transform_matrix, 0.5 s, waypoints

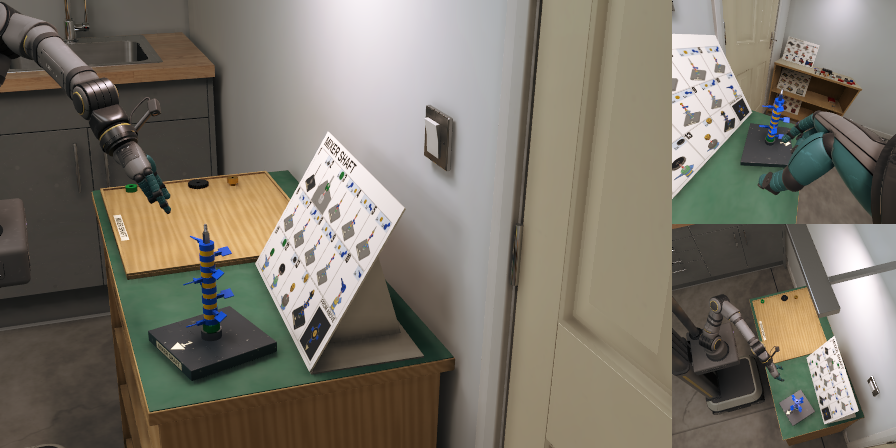R 413 -304 208, 50 -7 -86, -14 -99 0, 35, tips 13 7 104, 13 72 105, 5 36 62. Base. Camera 212 -1771 760, 30 87 -38, 94 -33 0
matrix: 0.855 -0.142 0.499 0.413 -0.125 -0.990 -0.068 -0.304 0.504 -0.004 -0.864 0.208; gripper: 0.035; thumb: 0.013 0.007 0.104; index: 0.013 0.072 0.105; middle: 0.005 0.036 0.062
base: 0.000 0.000 0.000

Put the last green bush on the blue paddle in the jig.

matrix: 0.868 0.026 0.497 0.439 0.019 -1.000 0.019 -0.089 0.497 -0.007 -0.868 0.181; middle: 0.005 0.036 0.063
